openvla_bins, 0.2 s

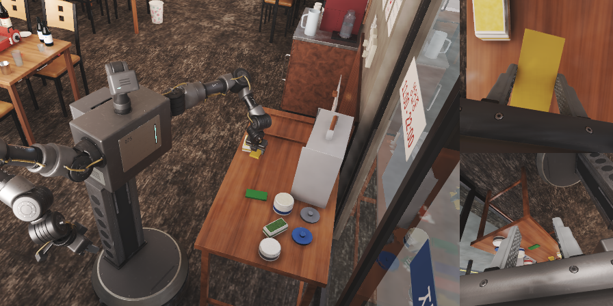R -448 293 1170, 19 44 88, -82 -42 39, 46. L 154 -14 2048, 11 44 89, 90 33 -28, 53. Base. Camera 1411, 7 -75 -66

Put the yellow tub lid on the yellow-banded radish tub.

128 128 128 128 128 128 107 135 101 155 129 114 116 100 128 128 128
